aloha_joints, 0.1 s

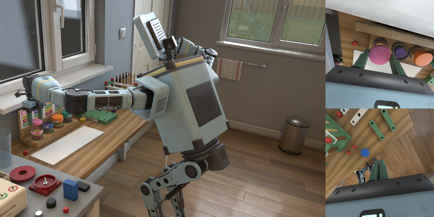R joints 156 71 -104 110 -73 103 -130, 439 -390 255, 0 0 -100, -17 -99 0, 3. L joints 130 71 -97 73 -88 92 -163, 518 583 130, 0 1 -100, 28 -96 -1, 57. Torso joints 340. Base. Camera -788 1291 832, 54 -75 -39, -78 -61 9
[2.264, 1.243, -1.686, 1.266, -1.542, 1.601, -2.840, 0.52, 2.727, 1.240, -1.822, 1.921, -1.277, 1.804, -2.277, 0.03, 0.340, 0.000, 0.000, 0.000]

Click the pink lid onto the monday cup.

[2.255, 1.247, -1.687, 1.274, -1.543, 1.589, -2.836, 0.46, 2.727, 1.240, -1.822, 1.921, -1.277, 1.804, -2.277, 0.06, 0.340, 0.000, 0.000, 0.000]
